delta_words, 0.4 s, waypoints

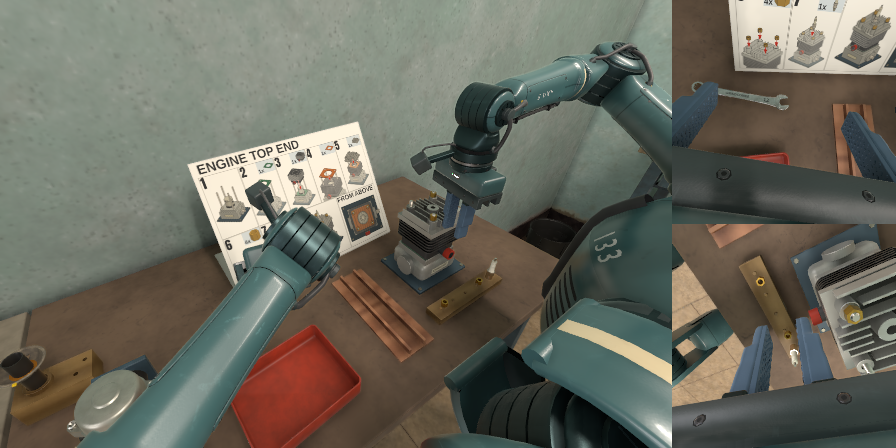R 209 336 455, 1 100 0, -37 0 93, 23. L -94 342 371, -27 71 65, 92 -1 39, 110. Base. Camera 525, -1 58 81, 100 2 0

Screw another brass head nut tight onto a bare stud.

R right 1 down 40 near 28 ccw 36 B499500500
